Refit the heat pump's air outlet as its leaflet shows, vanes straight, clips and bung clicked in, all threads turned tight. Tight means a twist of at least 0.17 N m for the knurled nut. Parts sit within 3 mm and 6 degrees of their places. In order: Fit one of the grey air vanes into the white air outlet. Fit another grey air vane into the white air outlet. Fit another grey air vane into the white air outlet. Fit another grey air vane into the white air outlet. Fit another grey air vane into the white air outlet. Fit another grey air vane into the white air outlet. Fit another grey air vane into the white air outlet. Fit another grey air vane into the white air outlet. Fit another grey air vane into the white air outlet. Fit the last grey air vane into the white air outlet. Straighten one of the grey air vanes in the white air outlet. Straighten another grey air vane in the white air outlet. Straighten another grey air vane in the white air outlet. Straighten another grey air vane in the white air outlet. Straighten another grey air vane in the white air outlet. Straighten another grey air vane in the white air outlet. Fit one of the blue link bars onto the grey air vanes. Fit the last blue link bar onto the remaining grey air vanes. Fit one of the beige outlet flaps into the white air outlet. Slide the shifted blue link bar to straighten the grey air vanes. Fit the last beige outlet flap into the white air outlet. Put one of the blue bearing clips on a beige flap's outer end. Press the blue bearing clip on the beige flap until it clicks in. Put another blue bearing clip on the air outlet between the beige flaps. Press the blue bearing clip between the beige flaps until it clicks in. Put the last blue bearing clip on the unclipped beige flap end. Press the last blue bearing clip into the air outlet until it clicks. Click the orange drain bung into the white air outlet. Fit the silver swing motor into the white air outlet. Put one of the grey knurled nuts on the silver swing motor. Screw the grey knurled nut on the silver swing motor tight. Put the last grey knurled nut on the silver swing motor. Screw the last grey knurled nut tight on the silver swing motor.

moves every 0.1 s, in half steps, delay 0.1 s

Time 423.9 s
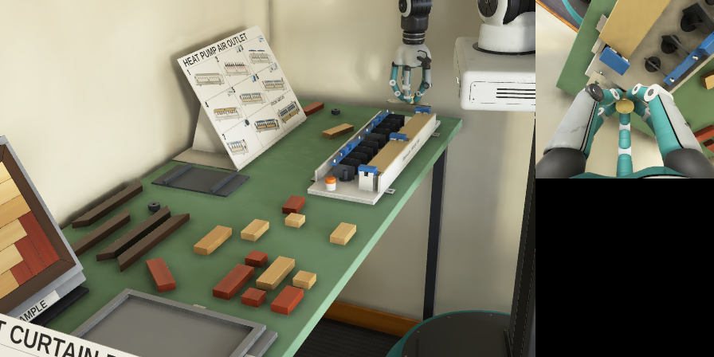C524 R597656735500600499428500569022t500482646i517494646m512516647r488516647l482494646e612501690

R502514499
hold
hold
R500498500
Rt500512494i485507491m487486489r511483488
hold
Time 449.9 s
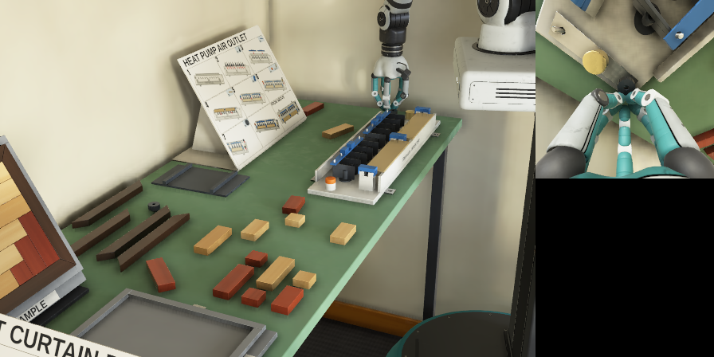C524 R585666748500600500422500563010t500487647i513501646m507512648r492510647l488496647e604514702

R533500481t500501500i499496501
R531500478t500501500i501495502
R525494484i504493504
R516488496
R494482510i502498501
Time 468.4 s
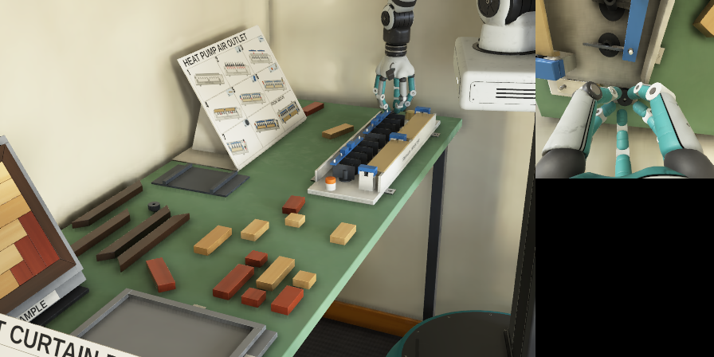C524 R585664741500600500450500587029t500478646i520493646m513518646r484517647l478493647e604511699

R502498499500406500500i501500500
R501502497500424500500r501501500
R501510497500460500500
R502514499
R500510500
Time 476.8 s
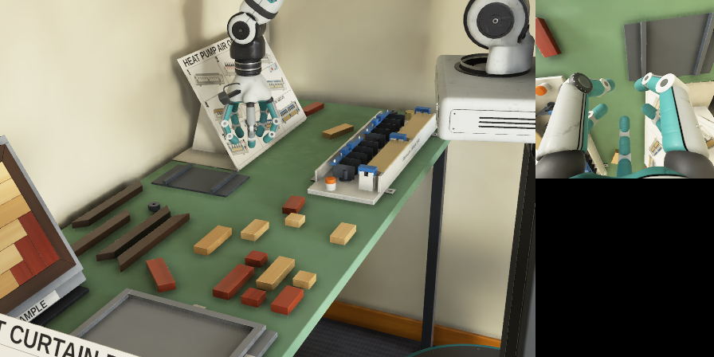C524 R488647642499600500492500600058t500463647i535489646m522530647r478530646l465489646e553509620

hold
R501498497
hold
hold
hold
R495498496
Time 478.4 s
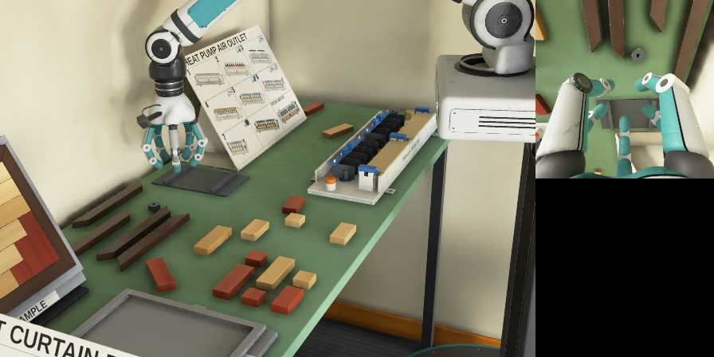C524 R442652608501600500484500599058t500463647i535489646m522530647r478530646l465489646e530537604

R447570463
R474554482
R494530497
R502508503
hold
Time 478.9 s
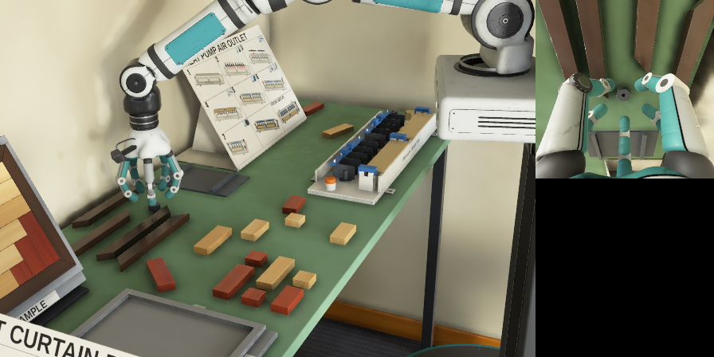C524 R435664603500600500483500599058t500463647i535489646m522530647r478530646l465489646e525552602

R501498502
hold
hold
R504498503
hold
R504500503t500504500i497501500m498497500r502498500l503501500
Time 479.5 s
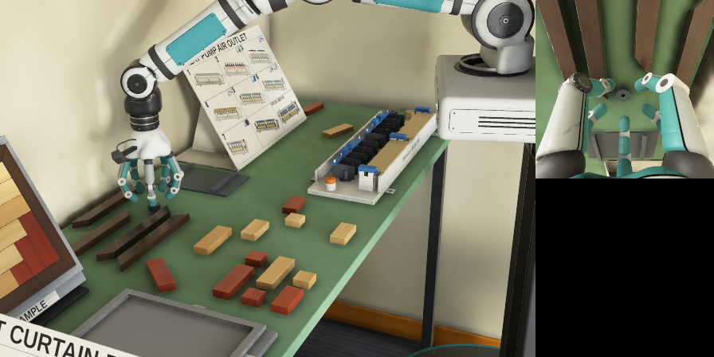C524 R435664603500600500483500599058t500463647i535489646m522530647r478530646l465489646e525552602

R504506500t500507500i494502500m496494500r504495500l506502500
R504514500t500510500i491503500m494492500r506492500l509503500
R504522500t500510500i490503500m493491500r507491500l511503500
R504524503t500505500i496501500m497496500r503496500l505502500
R504520503t500504500i495501500m497496500r503496500l505502500
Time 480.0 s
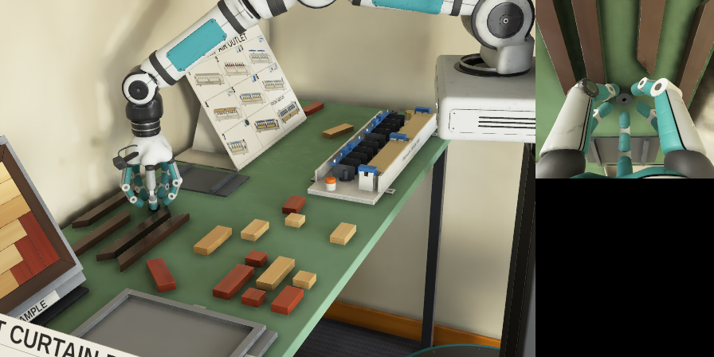C524 R435668603500600500483500599037t500474647i526492646m516521647r484522647l475492646e524554602

R503512501t500502499i498501499m498498499r501498499l501500500
Rt500506497i492503497m495493496r505493496l507502497
Rt500510495i486505493m491488492r509488493l513504493
Rt500511495i485505492m490487492r510487492l515505492
Rt500509496m492489493
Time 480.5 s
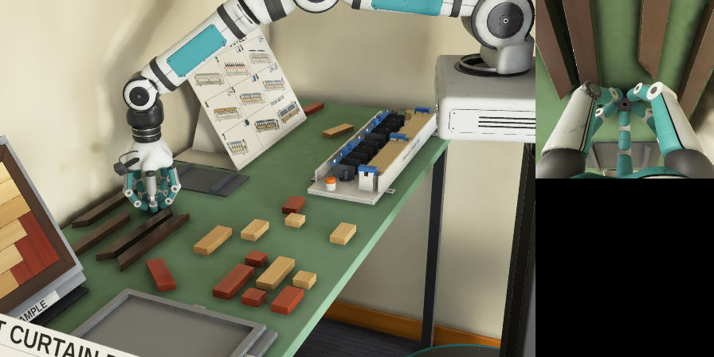C524 R435671603500600500483500599020t500482644i517495643m511515643r490514643l483494644e524556602

Rt500507497i492502496m493491495r505493496l510504495
Rt500506498i493502497m494492496r504494497l508504496
R503498505t500504498i495501498m495494497r503495498l507503497
Rt500503498i497501498m496495497r502497498l505502497
Rt500501500i499500500m498497499r500499500l502501499
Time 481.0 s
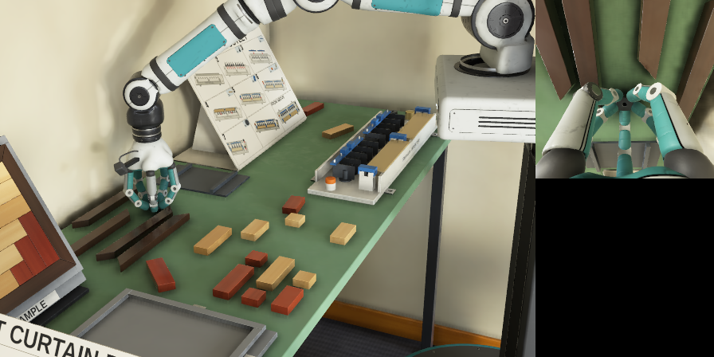C524 R435671603500600500483500599020t500482644i517495643m511514644r490514644l483494644e524556602

Rt500499500i501499501m499499499r499501500l500501500
Ri502499501m499500500r499501501l499501500
Ri501499500m499499499l500501499
R503498501t500505498i495502497m495494496r503495497l506503497
Rt500509495i488504493m492489492r507490493l513504493
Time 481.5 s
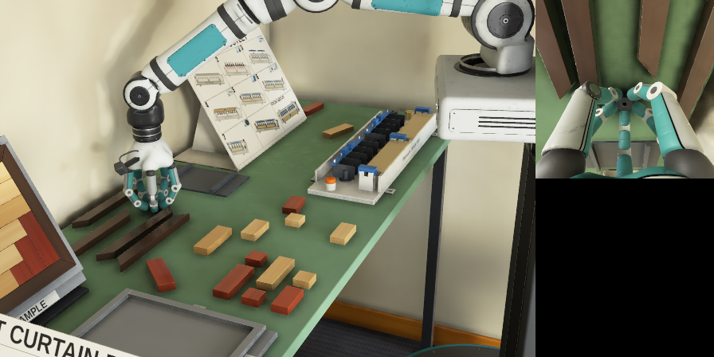C524 R435671603500600500483500599021t500481645i518494644m511515644r489515644l482494644e524556602

hold
Rt500508496i490503495
Rm492490493r506492495l511505494
hold
hold
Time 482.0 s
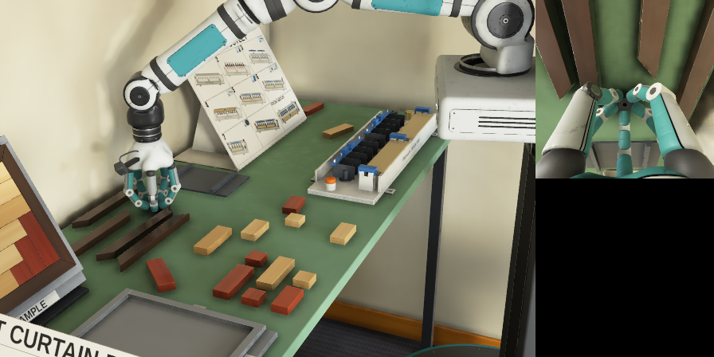C524 R435671603500600500483500599019t500482644i517495643m510514644r490514643l483494644e524556602

R503490501
R504478503
R508454507
R518432513
R543416531
R570416550
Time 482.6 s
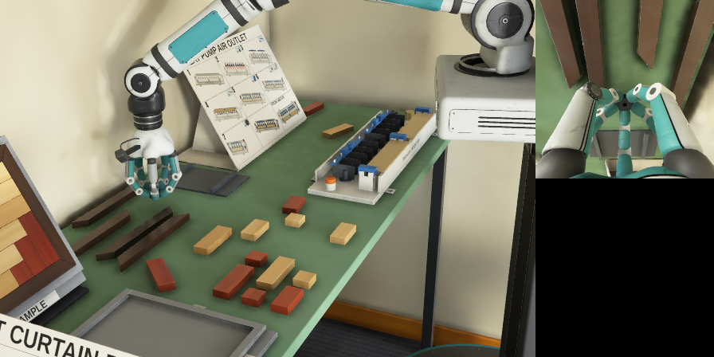C524 R437662604499600500483500599019t500482644i517495643m510514644r490514643l483494644e526548602

R593434567497500499500
R606460578
R610482583497502499500
R612494582
R612498582497502499500
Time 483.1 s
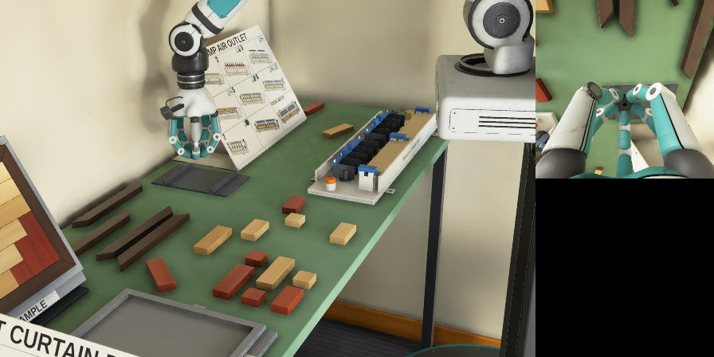C524 R464648624499600498484502599019t500482644i517495643m510514644r490514643l483494644e543518613

R612498582
R612498582498500501500
R611498580498502501500
R609498581497502499500
R609500581i491501496r505493496l511506494
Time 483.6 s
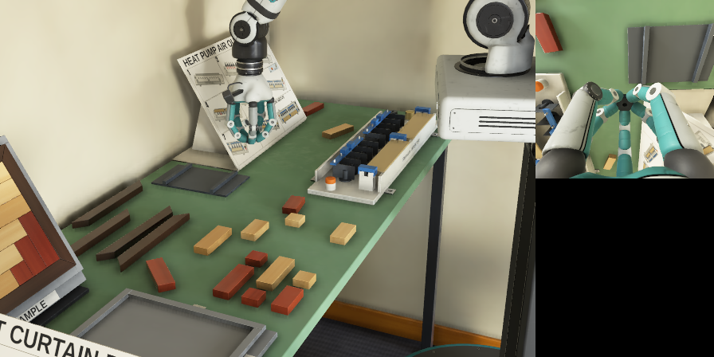C524 R493648646497600496485504599019t500482644i517495643m510514644r490514643l483494644e557507624

R611500580498502501500
R611498580498502501500
R612498582
R609500581499500498500
R609500581497502499500
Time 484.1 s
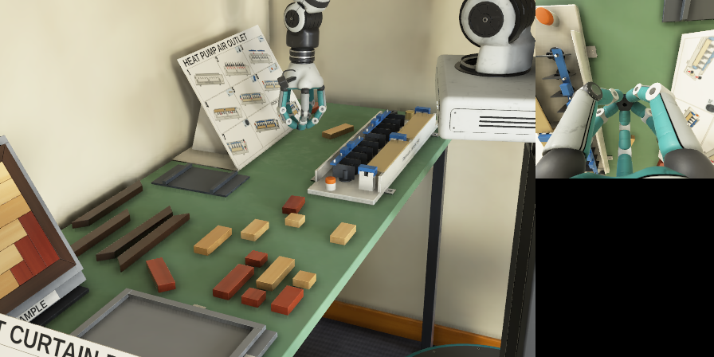C524 R520648665496600494486506599019t500482644i517494643m510514644r490514644l483495644e569502633

R611498580
R611498580500502500500
R609498581500500500500
R609498581497500499500
R609500581497502499500i491503495m491490493l512505493
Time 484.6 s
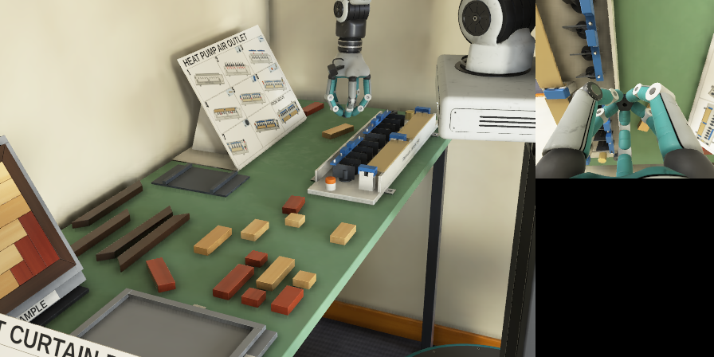C524 R552648689495600491487508599019t500482644i517494643m510514644r490514644l483495644e586501646

R609500581
R609498581500502500500
R609498581
R609500581499500498500
R609500581497500499500
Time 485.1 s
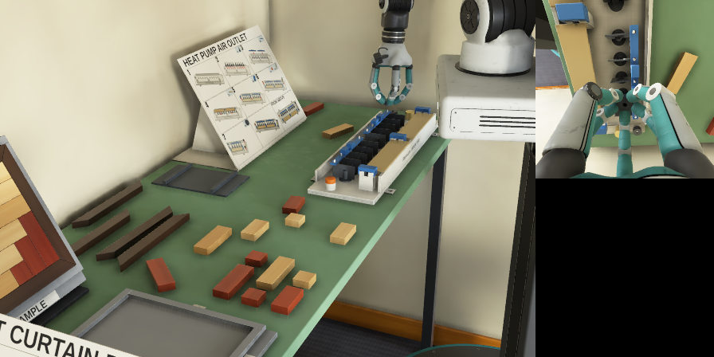C524 R582648711494599490488510599019t500482644i517495643m510515644r490514644l483495644e600506657

R607500580497502499500
R596510570
R581524558
R551546538
R524560519500500500500
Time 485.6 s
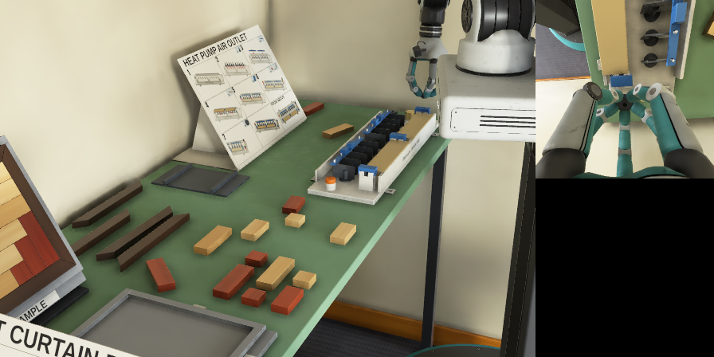C524 R607652729494599488489512599019t500482644i517495643m510515644r490514644l483495644e611516669

R507550505
R500530500
R498512497
hold
hold
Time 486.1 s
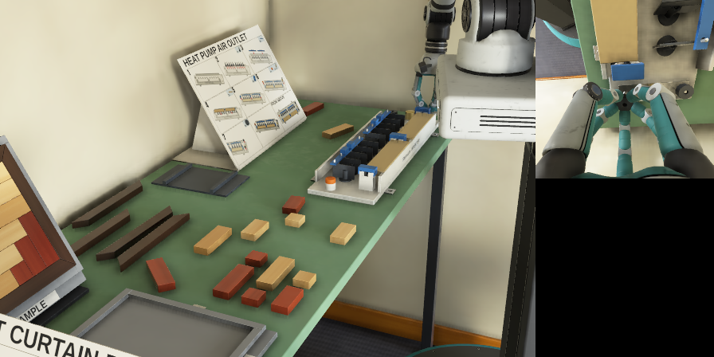C524 R609662731494599487489512599019t500482644i517495643m510515644r490514644l483495644e612522673

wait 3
R498498497
Ri491501496m491489492r504493496
hold
R499500498
hold
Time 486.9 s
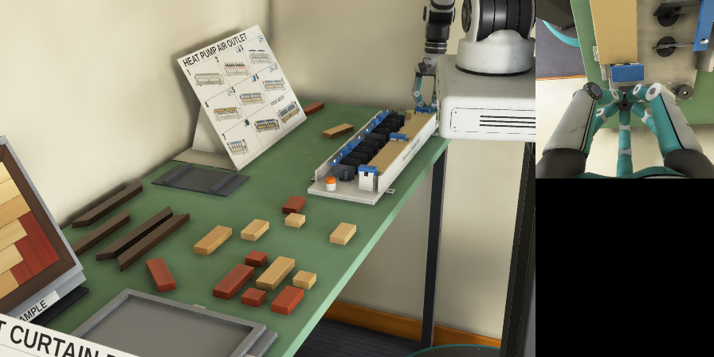C524 R609662730494599487489512599019t500482644i517495644m510515644r490514644l483495644e612521673

R499500498
R499502498
R499504498
R498504497
R498504497
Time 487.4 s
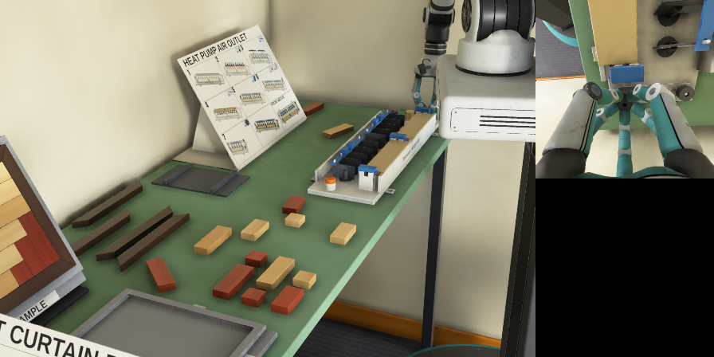C524 R609663730494599487489512599019t500482644i517495644m510515644r490514644l483495644e612522673

R499506498
R499508498
R501510497
R501508497
hold
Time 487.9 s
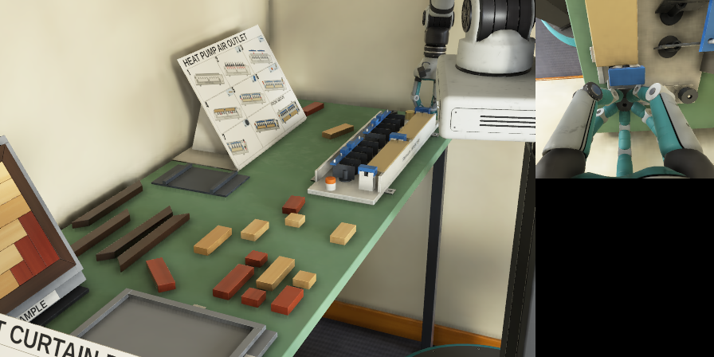C524 R609665730494599487489512599019t500482644i517495644m510515644r490514644l483495644e612523674

hold
hold
Rt500506497i494502496m493491494r503495497l509504494
Rt500502499i498501499m498497498r501498499l503501498
Rt500501500i499500500m500499500r500499500l501500500
R500494500t500501500i499500500
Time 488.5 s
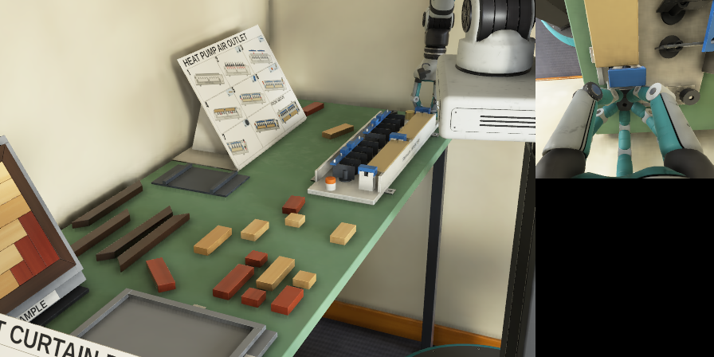C524 R609665730494599487489512599020t500482644i517495644m511515644r489514644l482494644e612524674

R500488500
R501484502r501499499
R501484502t500502499
R501488502i498500499m498498499l502501499
Ri497500499r502498499l503502499
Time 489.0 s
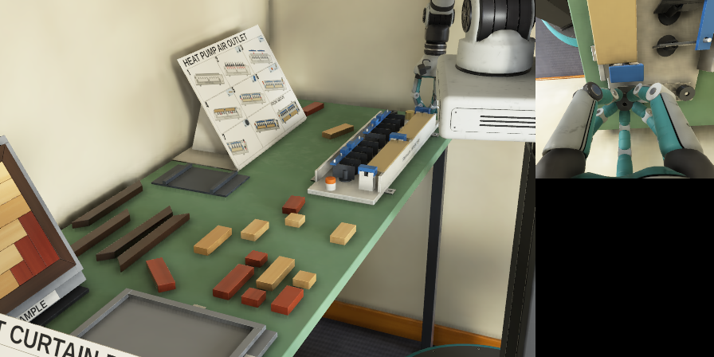C524 R609663731494599487489512599021t500481645i518495644m511516645r489515644l482494645e612522673

Rt500503499
Rt500503498m498497498l503502498
Rm497497498r502497499
R500498500502500499500t500508497i489503495m493490494r506490495l512504494
R503498505505500497500t500519489i474508482m484477482r516478482l527508482
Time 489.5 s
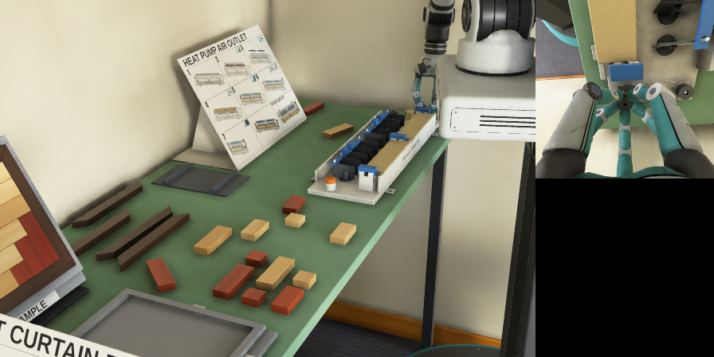C524 R609662731494599488489511599020t500482644i517495644m511515644r490514644l483495644e612522673

R504496511510500494500t500529479i463512467m477467466r523468466l538512466
R504494516514500492500
R503494517514500492500m476470467r522470467l535514467
R502494515511500496500i464510468l535515468
R496500514508500498500i464509468
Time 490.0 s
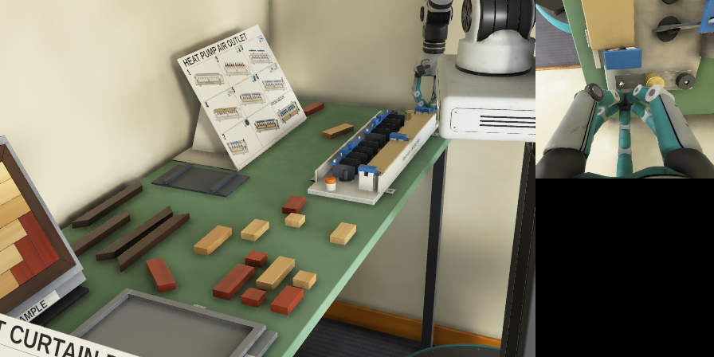C524 R610662735499600497489502599017t500484644i516497643m511513644r491513644l485494644e611520672

R484510516505500497500
R478518510
R490518494
R506512485
R518504488
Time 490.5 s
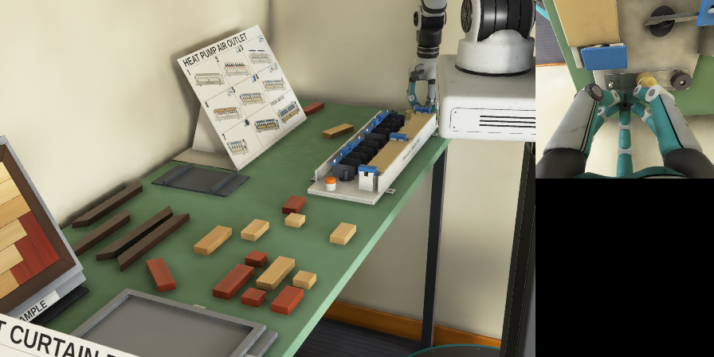C524 R608665737501600500489500599017t500484644i516496643m511513644r491513644l485494644e609522673

R525498491i464508468l534516468
R527498487
R524498482
R519498476
R515498473t500526480m475471468
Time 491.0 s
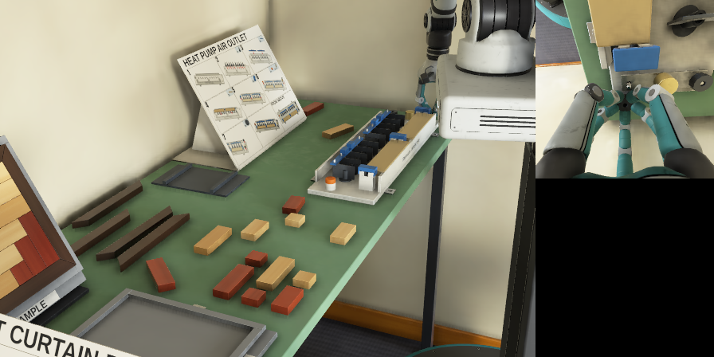C524 R614665733500600501489499599017t500484644i516496643m511513644r491514644l485495644e612521672

R508500470
R506496474
R510488481
R509482495
R500480521
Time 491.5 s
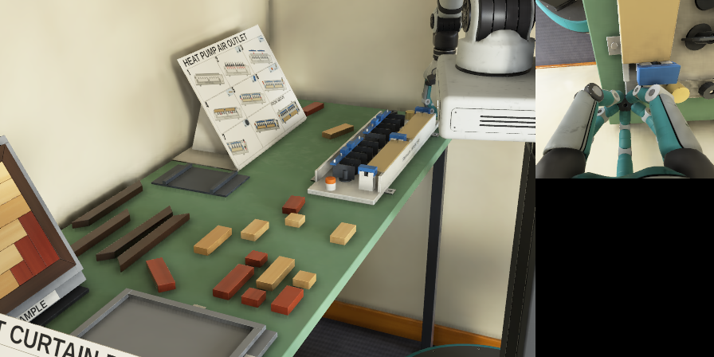C524 R616664728500600501489499599017t500484644i516496643m511513644r491514644l485495644e614517669

R487484537
R469492543m474472467r522469466
R459500537
R459510525
R470514512
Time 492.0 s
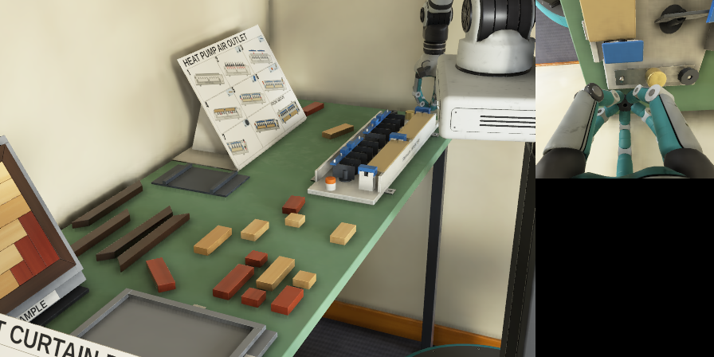C524 R610662737501600500489500599017t500484644i516496643m510513644r491513644l485495644e611520672

R487516493
R506512485
R517506486
R525500491
R527498487i464507468l534517469
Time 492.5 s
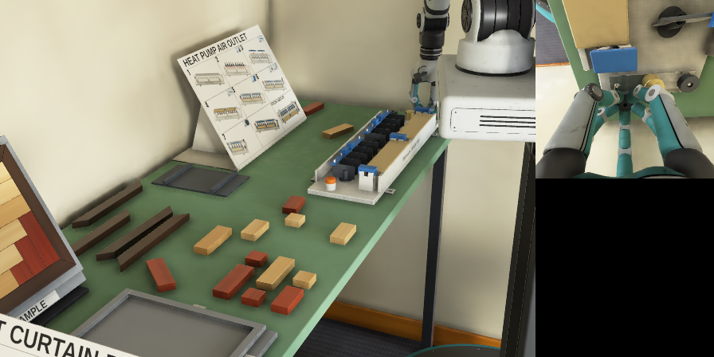C524 R610666736500600501489500599017t500484644i515496643m510513644r490513644l485495644e610522673

R524498482
R519498476
R515498473
R508498470
R506494474
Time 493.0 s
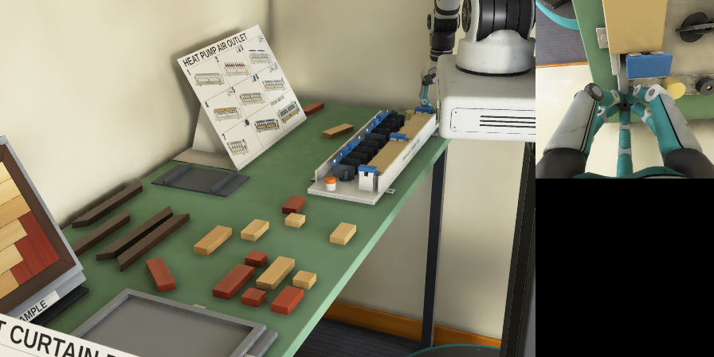C524 R615666730500600500489500599017t500484644i515496643m510513644r490513644l484495644e613519671

R510488481
R510484497
R500480521
R486484536m473472467r523469465l534517468
R469492543
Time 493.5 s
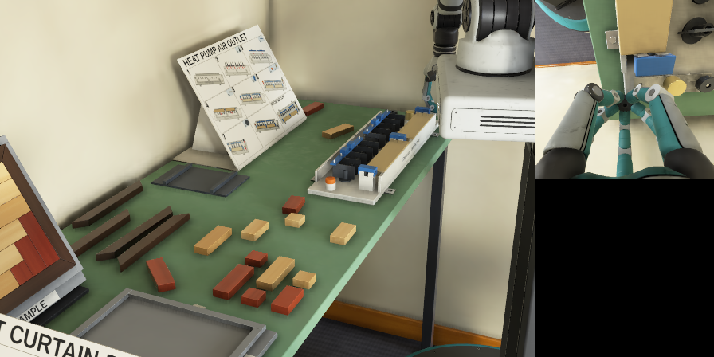C524 R616662731500600501489499599017t500484644i515496643m510513644r490513644l484495644e614518670

R460500539
R459508525
R469514510
R487516493
R506512485
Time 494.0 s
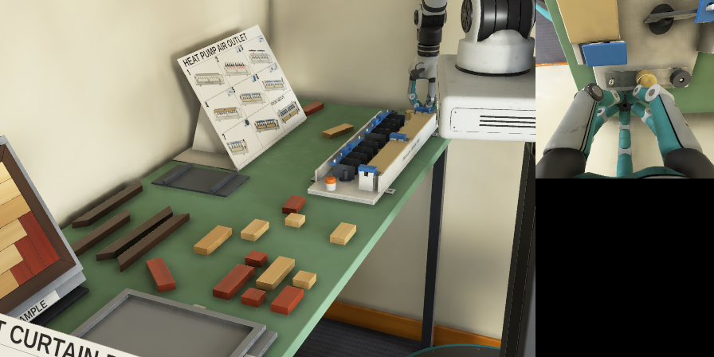C524 R607665738501600500489500599017t500484644i515496643m510514644r490513644l484495644e609523673

R520506487
R525500491
R525498488i464506468m473472467r524469464
R524498482
R519498476
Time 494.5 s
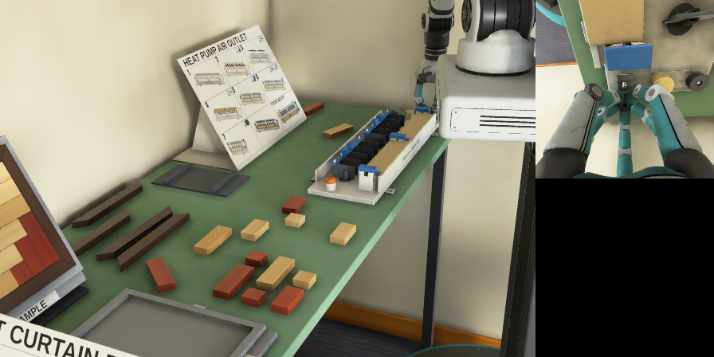C524 R613666734500600500489500599017t500484644i515496643m510514644r491514644l484495644e612521673

R515498473
R508498470
R506494474
R508488482
R509484495
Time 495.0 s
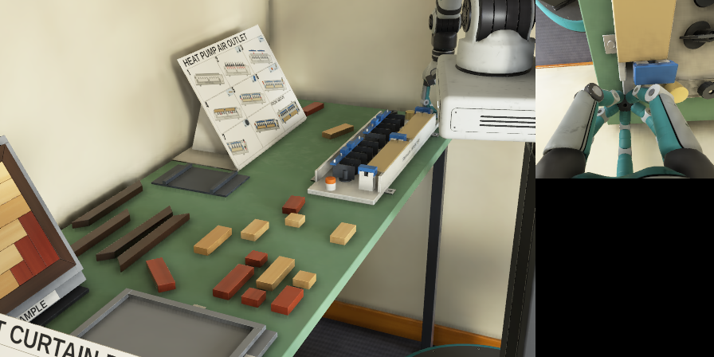C524 R616665728500600501489499599017t500484644i515496643m510514644r491514644l484495644e613518670

R500482521
R487484537
R471490542
R468496534
R481500515
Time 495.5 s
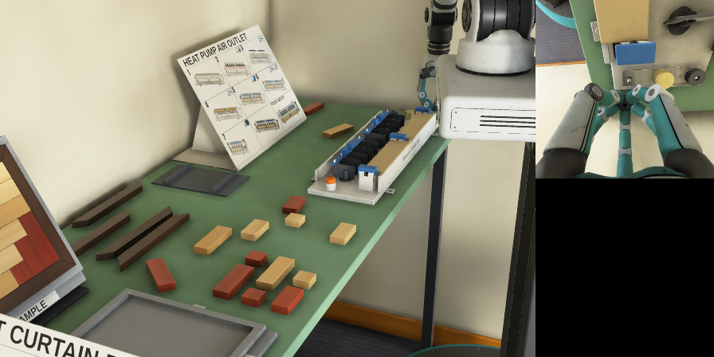C524 R612662736500600500489500599017t500484644i515496643m510514644r491514644l484495644e612519671

R495498503t501525481i464506469m472473467r524469463l534517468
hold
hold
R485506506
R469514510t501526481i462508467m485468471r520468466l532516470
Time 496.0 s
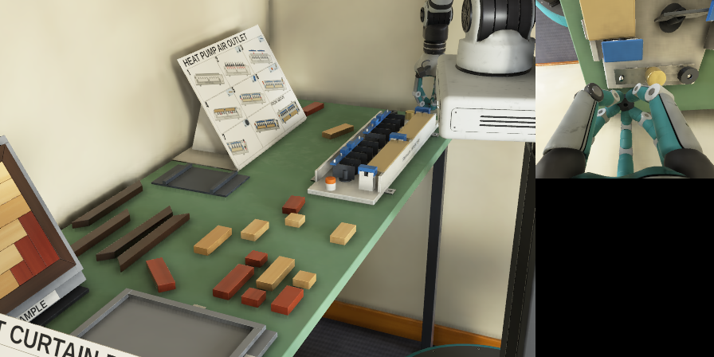C524 R610662737500600501489500599017t500484644i516494644m501517642r493514643l485496643e610521672

R478518501
R499514487i462509467m487467472
R516508484
R524500489i462509466m488466471r519468466
R525498488
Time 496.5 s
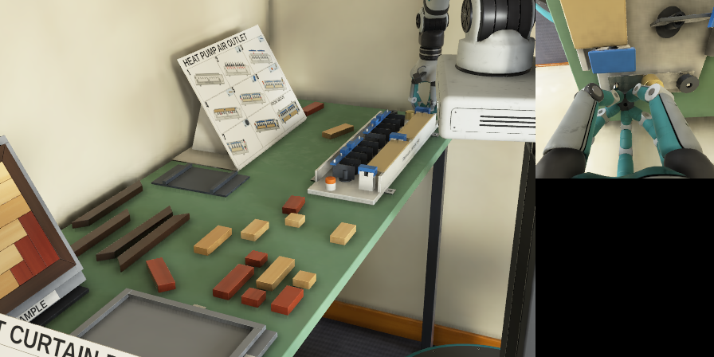C524 R610666736500600501489500599016t500484644i516494644m502517643r493514643l485496643e610522673

R523498485
R521498479i462510466m489465471r518467467
R516498475
R511498471t500526480m490464471
R507496471
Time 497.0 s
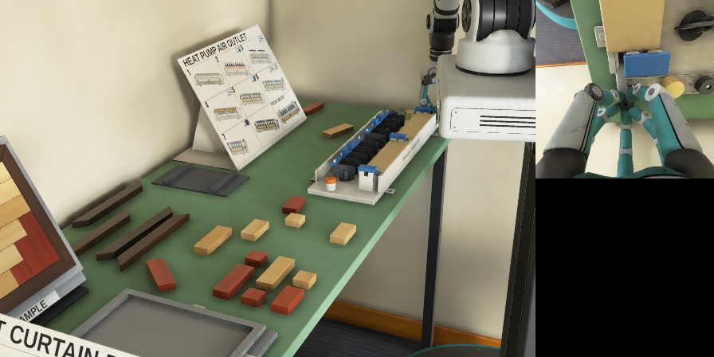C524 R615666731500600501489499599016t500484644i516494644m503516643r493514643l485496643e613520672

R509492479i463511466m491464471r517467467
R510486490
R503482510m492463470
R492482530t500527480i462512465
R475488541m493463471r516467468l531516471
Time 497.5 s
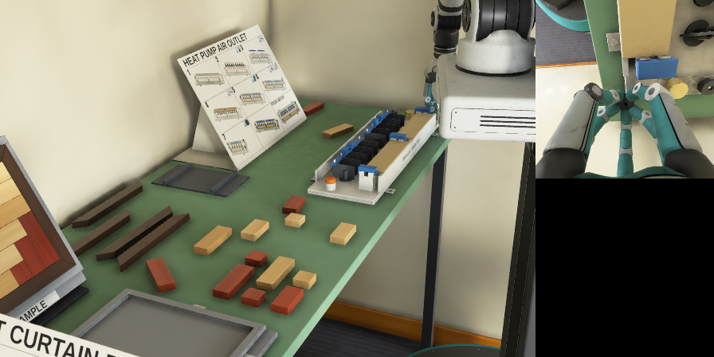C524 R616663730500600501489499599015t500483644i517493644m504515643r494513642l486496643e614518670

R463496541
R459506530
R462512519t500528479i462514464m493463470r514467469
R479516500
R499514487
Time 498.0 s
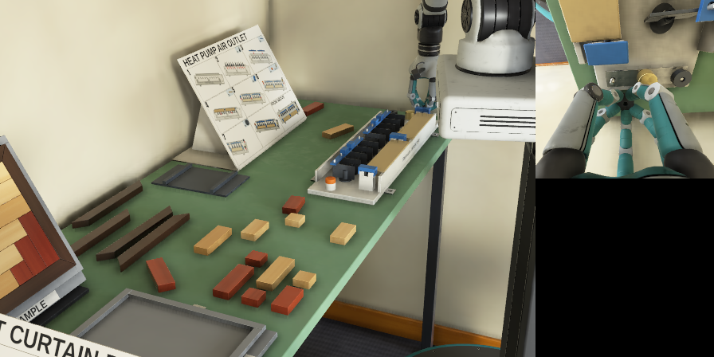C524 R607664738501600500489500599015t500483644i517492644m506515643r494513642l486497643e609522673

R515508485i462515464m493462471r513467470l531515472
R524502489
R525498488i462516463m494462470r512467470
R525498484
R521498479
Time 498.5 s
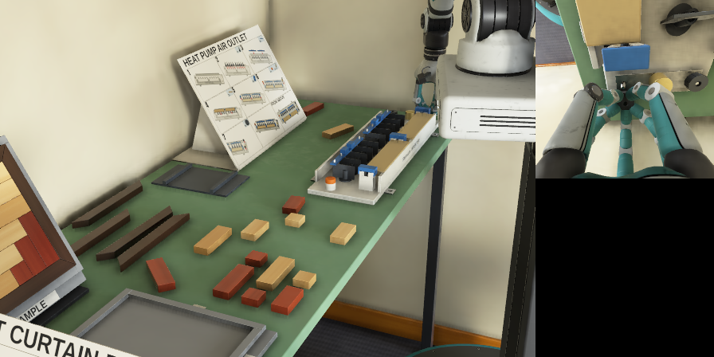C524 R612666734500600500489500599015t500483644i517493644m507514643r494513642l486497643e611522673

R516498475t500529478i462516463m494461470
R510498469
R507498471i462516463r511467471l530514473
R509492479
R512486489i462517462m495461469
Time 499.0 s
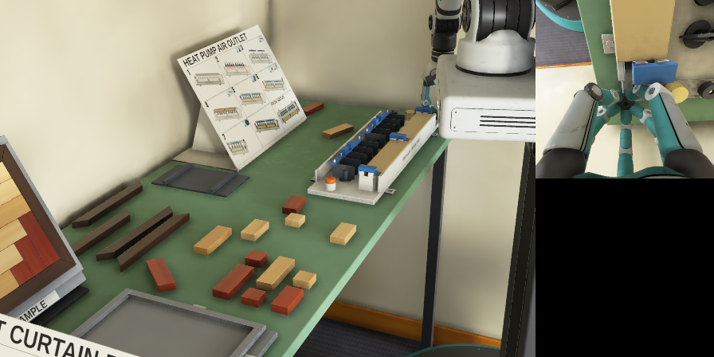C524 R616665728500600501489499599015t500483644i517493644m507514643r494512642l486496643e613518670

R503482510
R492480530r510467472
R475488541
R463496541
R458506531
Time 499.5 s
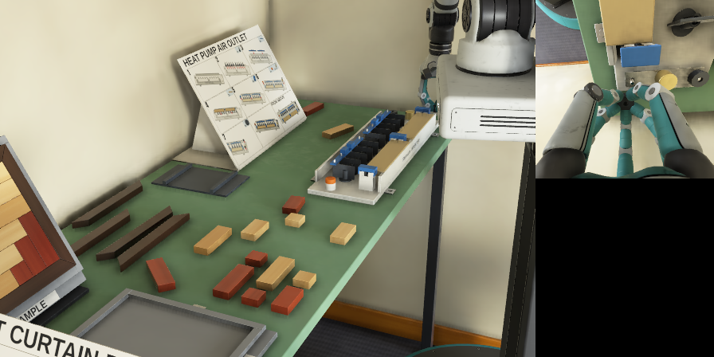C524 R612662736500600500489500599015t500483644i517493644m508514643r493512642l486496643e611520672

R462512519
R479516500i462518461m494461469r509467472l530513474
R499514487
R515508485
R524502489
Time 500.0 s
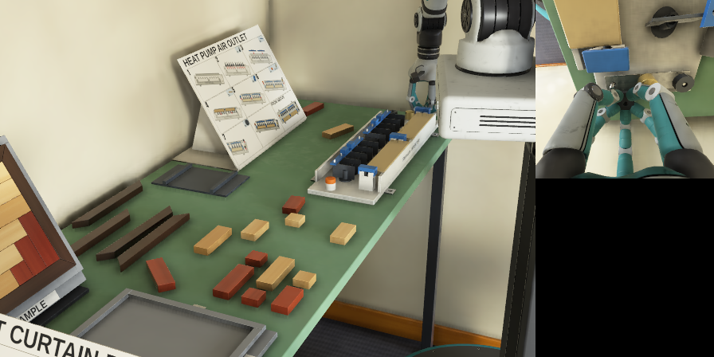C524 R608666736501600500489500599015t500483644i517494644m508514643r493512642l486496643e609523673

R526498490
R525498484
R520498478t501529477r509467473
R516498475
R513500470l530513475
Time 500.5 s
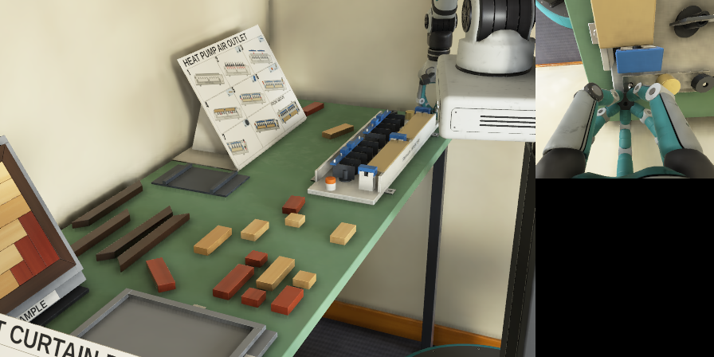C524 R614666733500600501489499599015t500483644i518494644m508514643r492512642l486496643e612521672

R508498470
R508492477
R510486490
R503482510t501529477i462517460m494461469r509468474
R492480530
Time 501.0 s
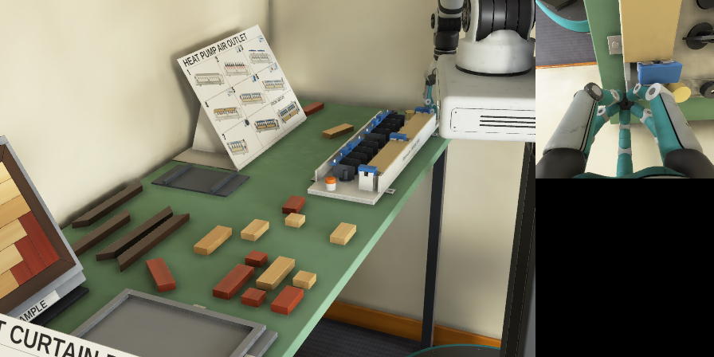C524 R616664729500600500489500599015t500483644i518494644m508514643r492511643l486495643e614518670

R475488541
R465496540
R474498524
hold
R499498498
